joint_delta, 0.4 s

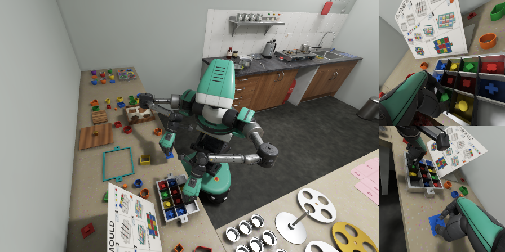R joints 116 54 -82 131 67 -86 71, 497 -107 74, -1 -1 -100, 100 9 -1, 5, tips 15 33 124, 16 60 125, 7 45 63, -10 43 56, -22 41 51. L joints 118 39 -95 97 63 -74 68, 652 114 31, 0 1 -100, -100 -9 0, 12, tips 15 -28 124, 15 -64 125, 7 -45 65, -10 -42 57, -22 -41 52. Torso joints 98. Base. Camera 1048 289 854, -69 -35 -64, -50 86 7

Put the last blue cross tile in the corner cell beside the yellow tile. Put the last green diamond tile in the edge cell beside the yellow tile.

R500500500500500500500495t502511497i502489496m500500500r500500500l500500500 L509500510497511489491507t500503500i500491500m500502505r500502506l501501505 B500500500
